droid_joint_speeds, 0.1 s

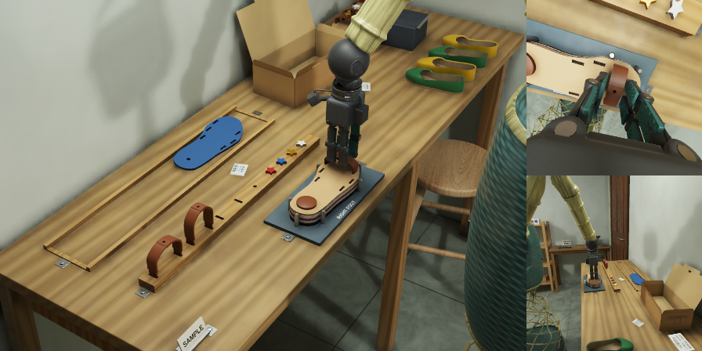R joints 151 26 11 133 -56 -34 57, 539 -245 84, 0 0 -100, -14 -99 0, 32. Torso joints 558. Base. Camera 41 1175 1080, 36 -73 -58, -90 -44 0

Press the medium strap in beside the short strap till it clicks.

[0.18, 0.12, 0.07, 0.02, 0.06, -0.19, -0.09, 0.72, 0.000, 0.000, 0.000, 0.00]
